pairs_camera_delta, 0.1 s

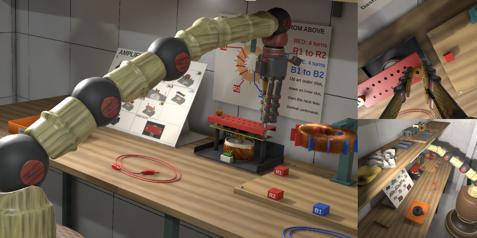R 263 -11 1780, -6 97 24, 37 25 -90, 19. Base. Camera 585, 6 -97 -25

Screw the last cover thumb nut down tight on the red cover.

position x=-2 y=+9 z=+2 rotation rx=+0.3 ry=-0.4 rz=-0.4 grip=-9 | base forward=+0 left=+0 turn_left=+0.0
